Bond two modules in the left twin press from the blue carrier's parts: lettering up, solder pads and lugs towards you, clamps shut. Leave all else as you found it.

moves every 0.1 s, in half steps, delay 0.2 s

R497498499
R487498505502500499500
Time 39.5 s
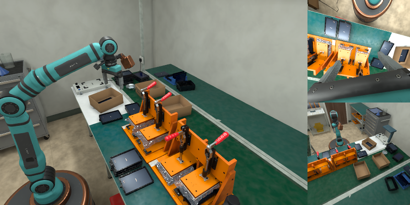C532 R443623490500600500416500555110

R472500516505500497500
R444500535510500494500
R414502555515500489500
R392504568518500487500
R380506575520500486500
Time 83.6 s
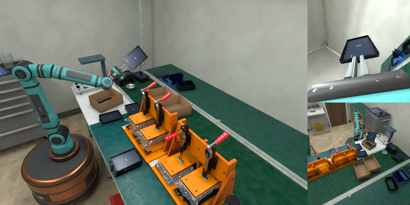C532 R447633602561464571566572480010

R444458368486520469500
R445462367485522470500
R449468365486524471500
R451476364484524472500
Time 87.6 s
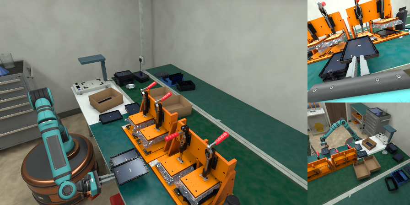C532 R447720407588518545545504411010

R508510493
R502504496498500501500
hold
hold
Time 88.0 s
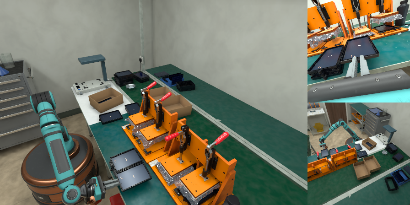C532 R451725404586524545546500411010

R498496501
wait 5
R497496502
hold
hold
hold
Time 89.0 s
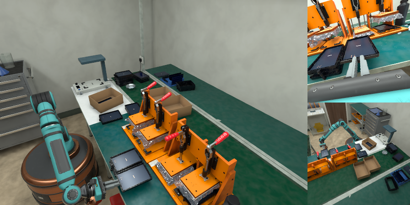C532 R451726404586524545546500411010

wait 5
R503512505
R508528509
R514544515
R515552517
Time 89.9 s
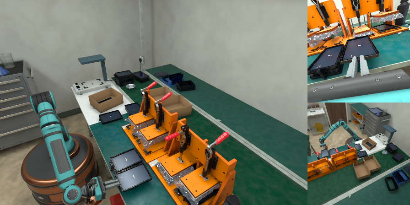C532 R451727404586524544546500411010

R511546515
R505536509
R500522504
R498512501500500500515
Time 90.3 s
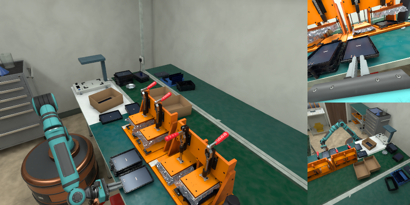C532 R454735406586524545546500411010

hold
hold
hold
hold
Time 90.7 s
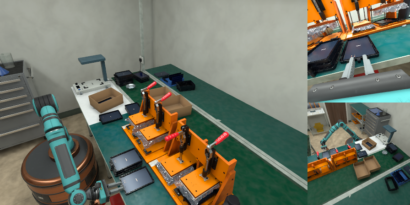C532 R454738407586524545546500411025

hold
R482492492
R463482485
R446448479497500499500
R440414484491498501500
R452388509479492503500
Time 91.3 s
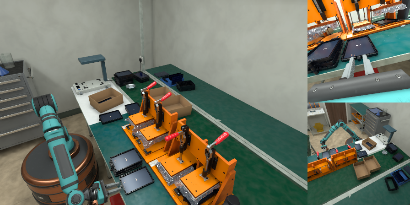C532 R451736405586524544546500411025

R469378539469486507500
R486378564460482507500
R493382576456482507500
R495386579453480507500
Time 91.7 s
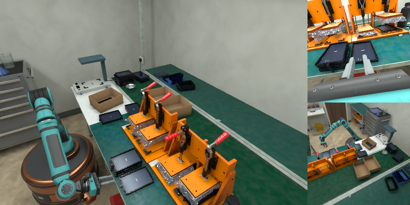C532 R444719407583532545550491414025

R496388581453480507500
R496392584453478507500
R497394585452480505500
R499396589454478504500
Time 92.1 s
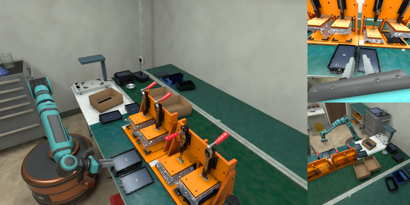C532 R444701420577547544560472425025

R498396592454478504500
R498400592455478503500
R497402594454478501500
R496404595454476501500
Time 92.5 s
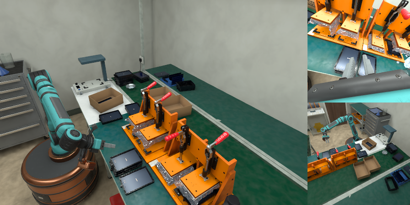C532 R444684435570561538569456443025

R497404597454476501500
R495404598454476501500
R496406600455476499500
R495408603457476498500
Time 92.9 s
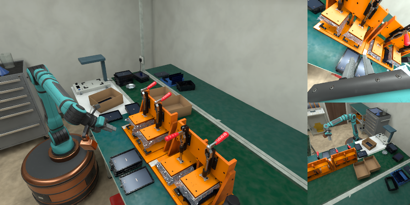C532 R444669450564571530576445466025

R496410604456474496500
R495410607456474496500
R495412607456474496500
R495414610458474495500
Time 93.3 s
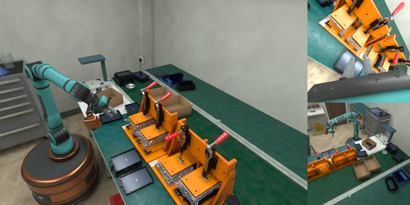C532 R444654467561577520579439493025

R497418613459472494500
R499422617459470494500
R503424619460470491500
R507430623460470491500
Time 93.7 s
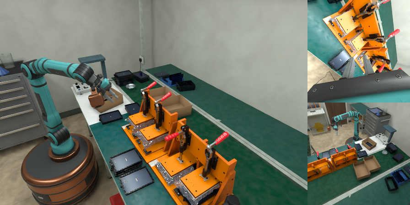C532 R444640486561579510576439520025

R509434627462468490500
R515442633464468491500
R520450637466466490500
R528460639469466490500
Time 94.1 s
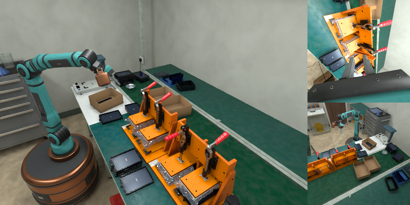C532 R446629506563578502568444547025

R535472639473466490527
R543484640476468491500
R548494641479470492540
R552504641482470492540
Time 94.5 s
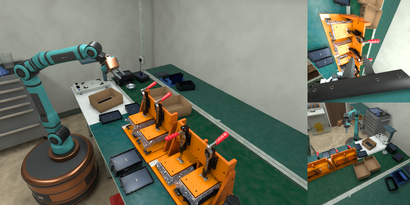C532 R451623529567575500554451569035

R556512639484472493500
R557522636487474494500
R557528633490474494500
R559536632491476496500
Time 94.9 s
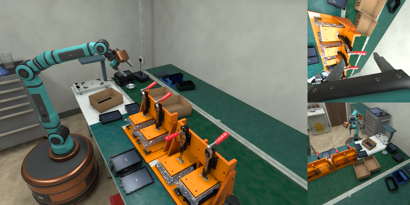C532 R460624551569572503540459582086

R558540631491478496500
R558546631491480496500
R557550629493480495500
R558554626494480497500
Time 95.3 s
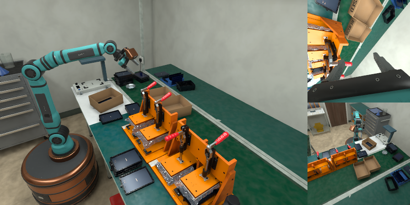C532 R471630573570571507528464589086

R557556624494482497500
R557558624495482496500
R554560624495484496500
R553562622495484496500
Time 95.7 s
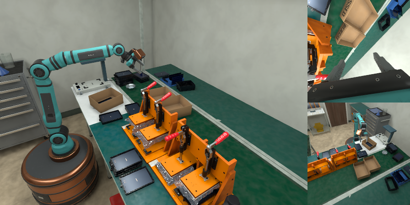C532 R480639594570570511518468593086

R553566622495484496500
R552570620495484496500
R551570619495484496500
R550570617494486494500
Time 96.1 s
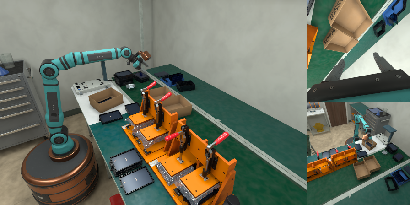C532 R490650614571569515508471595086

R550572617494486494500
R550574617496486493500
R549576615496486493500
R548576613496486493500
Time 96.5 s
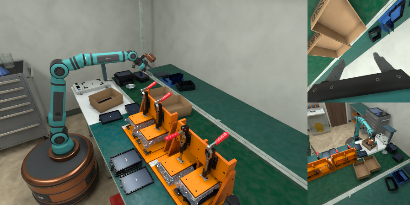C532 R499662634571568518500474597086

R548576613495486491500
R550578612497486490500
R550580612496486489500
R549580611496486489500
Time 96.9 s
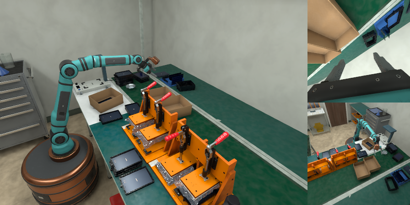C532 R508675653572566522491477597086

R549580611496484489500
R550582610495484487500
R552582609496484486500
R552582609495484484500
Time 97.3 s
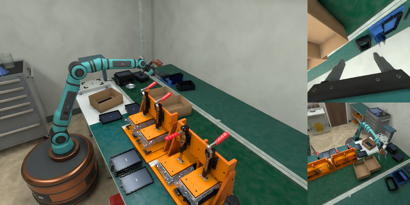C532 R516689671574562526482481597086

R554580608495482484500
R552580609496480481500
R554580608495480480500
R555580605496480477500
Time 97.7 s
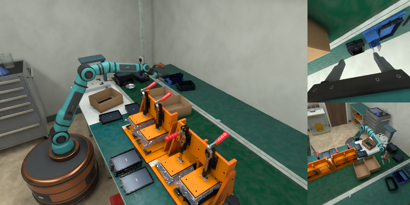C532 R526703689576557531472486595086

R555576602496478477500
R550568593497480479500
R542556580496482481500
R532540558498486485500
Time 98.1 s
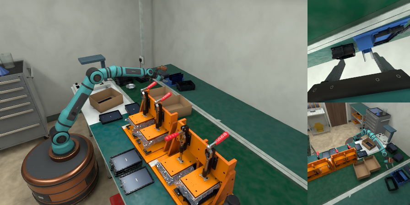C532 R535716707578549538459494591086

R522526541497490488500
R513514522
R507506512500496496500
R502502503
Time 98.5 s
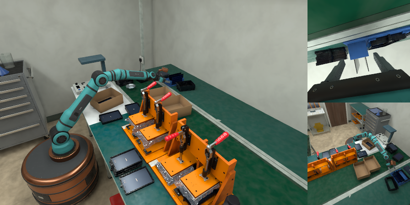C532 R541724717579543543452499588086

hold
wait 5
R498498497
hold
hold
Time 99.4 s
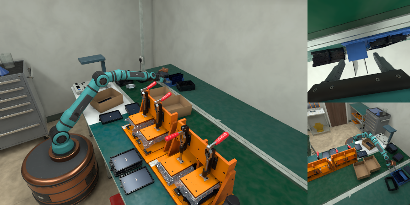C532 R541725718579542544451500587086

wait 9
R508500502
R517504506500502500500
R529508511500504500500
R533508513500506500500
R530508512
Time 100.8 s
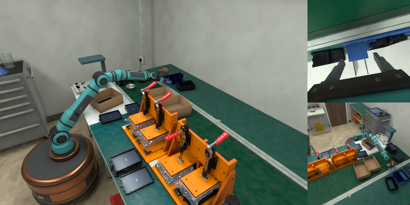C532 R543725718579542544451500587086

R524504509
R515502505502502499500
R510500501
hold
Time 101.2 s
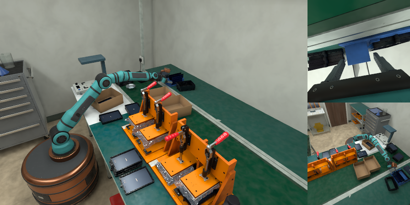C532 R548727720580543542453500588086

hold
hold
R499500498500500500460
R499500498500500500460
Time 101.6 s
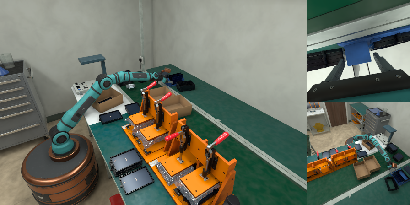C532 R549727721580542542454500589086

R499500498500500500460
R499500498500500500490
R499500498500500500490
R499500498500500500490
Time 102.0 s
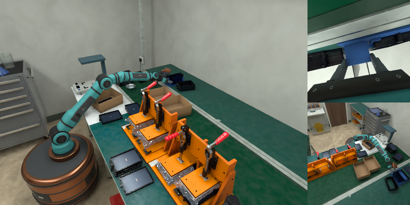C532 R549727721580542542454500589066

hold
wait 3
R499494498
R499486498
R495480496
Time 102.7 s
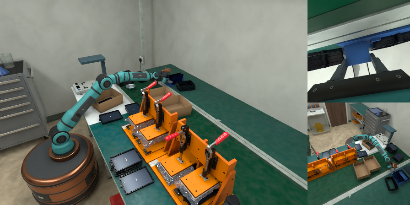C532 R549727721580542542454500589066

R490476494500500500500
R474478483498500501500
R456478472498500504500
R440480461497500506500
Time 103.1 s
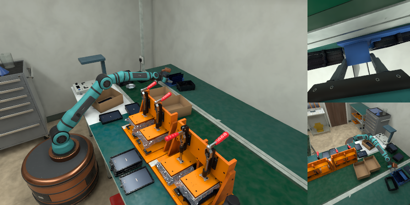C532 R549726721580543541454500589066

R433482453497500511500
R432490452497500511500
R432494452495500512500
R433494453494500510500
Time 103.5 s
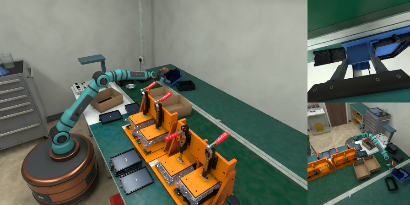C532 R541724717578546542453500588066

R435494460494498510500
R438498462495498507500
R437496460498498508500
R437496460496498509500
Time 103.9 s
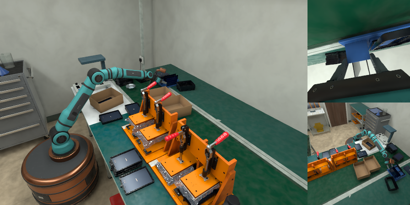C532 R531724709576552540453500588066

R437496460496498509500
R436498461494498510500
R436496461494498510500
R437498460494498510500
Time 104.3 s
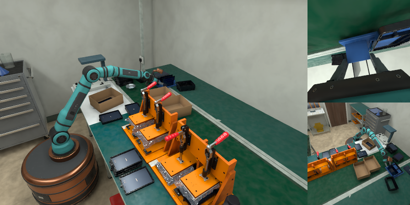C532 R521724703573555540452500588066

R437496460494496510500
R437498460494496510500
R438496462494496510500
R438496462494498510500
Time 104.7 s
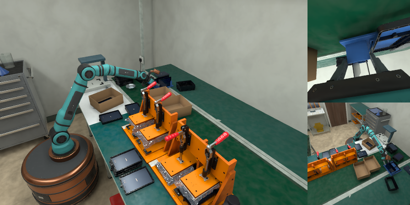C532 R511724697570560539451500587066

R438496462494498510500
R437496460494498510500
R437496460494498510500
R438494462494498510500
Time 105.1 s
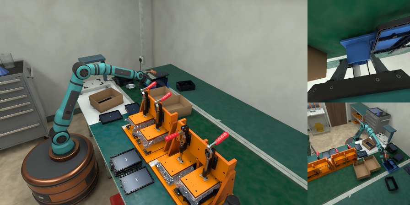C532 R501724691566564538450500587066

R438496462493498509500
R442498464495498507500
R449504468495498507500
R465510476
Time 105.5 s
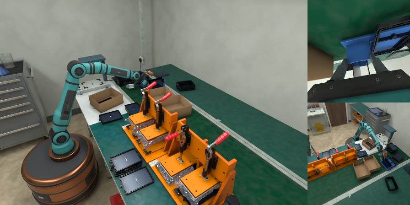C532 R491724685563569537450500586066

R481514488
R493514495
R496512498500500500519
hold
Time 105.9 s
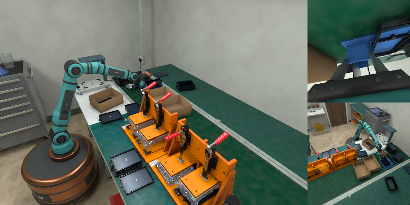C532 R486726682561570536449500586066

hold
hold
hold
hold
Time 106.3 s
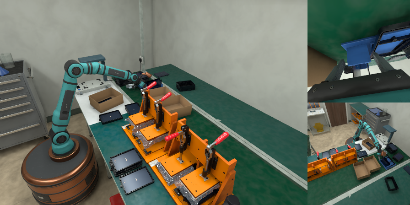C532 R486727682561570536449500586085

R485492490
R470482480500500500497
R445462465499500503500
R429442458497500506483
R439436466491500517500
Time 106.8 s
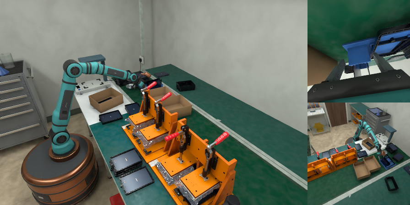C532 R483726680561570536449500586082

R459438485483500526484
R478444499477500536500
R488448507475498540485
R492446510474498543500
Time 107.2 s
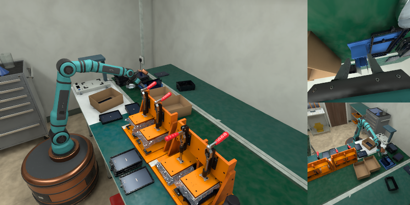C532 R474716675554578532449500586051

R501448513474500543495
R522458526474500543500
R547472540476500542500
R568486553477500539500
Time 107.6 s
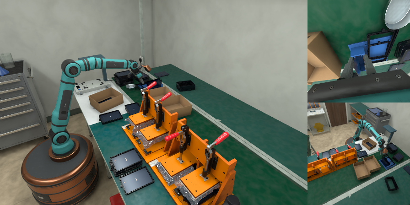C532 R473708677533592520449500586031

R581496559479500535500
R579502556482500529500
R569504547486500524500
R553502536490500518500
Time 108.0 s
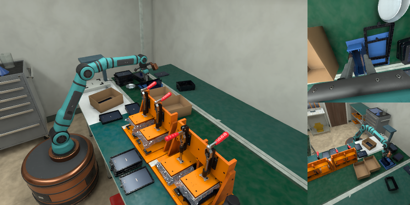C532 R484706686512599507449500586031

R538502526492500514500
R525500515
R514500508496500505500
R506498503
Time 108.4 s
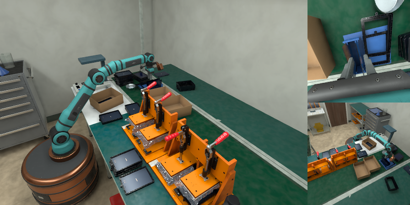C532 R493707692502600501449500586031

hold
hold
hold
hold
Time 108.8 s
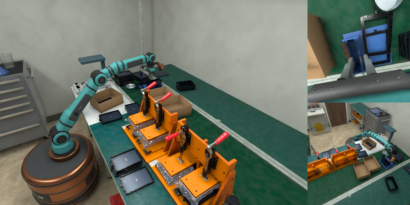C532 R494707693500600500449500586031

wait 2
R490496515504500495505
R479496535506502490518
R462494569512502481500
R452498593516504472512
R459516592521504465500
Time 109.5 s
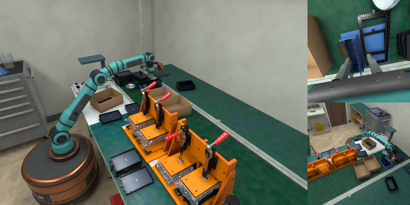C532 R493707696503600502449500586049

R475538575523506461509
R491566552525506460500
R502586536523504464500
R508602521517502474500
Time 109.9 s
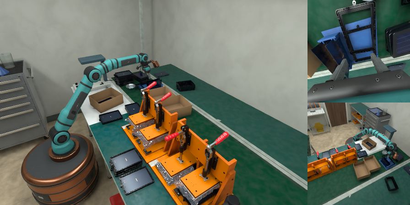C532 R487711711523597512452501588070

R511608515511502484500
R518592510
R523566512502500496500
R530536515
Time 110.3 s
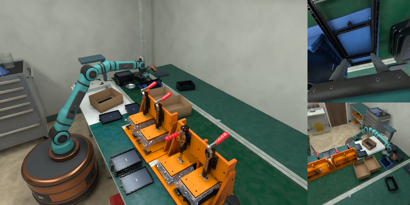C532 R488727715536591520453500588070

R532516518
R533504520500498500500
R533498520
R534498519500496500500
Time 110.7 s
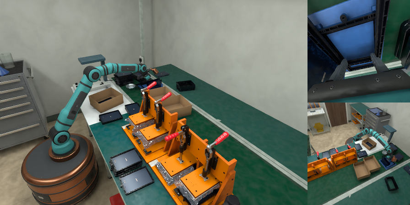C532 R493734718537591520453500588070

R534496519
R535496521502496499500
R534496522
R530496520502496499500
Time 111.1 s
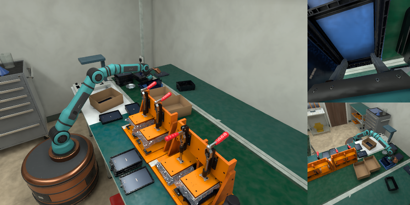C532 R499734722537591520451500587070

R529496518
R521496513
R514498508
R505496501500500500500
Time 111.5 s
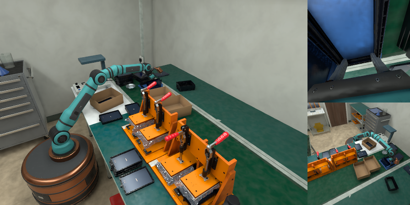C532 R504734725537591522450500586070

hold
hold
hold
R489488490
R478478483498500504489
